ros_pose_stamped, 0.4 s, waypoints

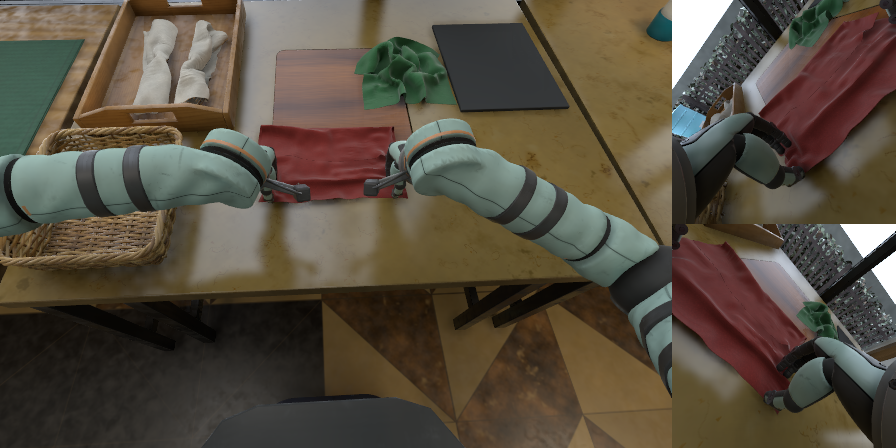R 542 -128 15, 0 0 -100, 100 0 0, 30, tips 12 18 105, 18 60 105, 3 60 105. L 542 86 14, 2 0 -100, -100 0 -2, 30, tips 13 -18 104, 18 -60 105, 3 -60 105. Base. Head -3 46. Camera 206 -4 483, 48 -4 -88, -5 -100 1
right_pose: {position: {x: 0.5416, y: -0.1284, z: 0.0146}, orientation: {x: -0.707, y: -0.707, z: -0.001, w: 0.002}}
right_gripper: {position: 0.0296}
right_thumb: {thumb_x: 0.0124, thumb_y: 0.0181, thumb_z: 0.1045}
right_index: {index_x: 0.0176, index_y: 0.0604, index_z: 0.1054}
right_middle: {middle_x: 0.0031, middle_y: 0.0602, middle_z: 0.1049}
left_pose: {position: {x: 0.5417, y: 0.0861, z: 0.0137}, orientation: {x: -0.708, y: 0.706, z: -0.005, w: 0.008}}
left_gripper: {position: 0.0296}
left_thumb: {thumb_x: 0.0130, thumb_y: -0.0181, thumb_z: 0.1043}
left_index: {index_x: 0.0177, index_y: -0.0604, index_z: 0.1053}
left_middle: {middle_x: 0.0032, middle_y: -0.0602, middle_z: 0.1050}
base: {forward: 0.0000, left: 0.0000, turn_left: 0.000}
head: {pan: -0.052, tilt: 0.801}

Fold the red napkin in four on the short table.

right_pose: {position: {x: 0.5415, y: -0.1282, z: 0.0103}, orientation: {x: -0.707, y: -0.707, z: 0.000, w: 0.002}}
right_gripper: {position: 0.0294}
right_thumb: {thumb_x: 0.0127, thumb_y: 0.0186, thumb_z: 0.1047}
right_index: {index_x: 0.0172, index_y: 0.0602, index_z: 0.1057}
left_pose: {position: {x: 0.5416, y: 0.0862, z: 0.0111}, orientation: {x: -0.708, y: 0.706, z: -0.005, w: 0.008}}
left_gripper: {position: 0.0295}
left_thumb: {thumb_x: 0.0130, thumb_y: -0.0181, thumb_z: 0.1044}
left_index: {index_x: 0.0176, index_y: -0.0602, index_z: 0.1056}
left_middle: {middle_x: 0.0032, middle_y: -0.0603, middle_z: 0.1050}
base: {forward: 0.0003, left: 0.0001, turn_left: 0.000}
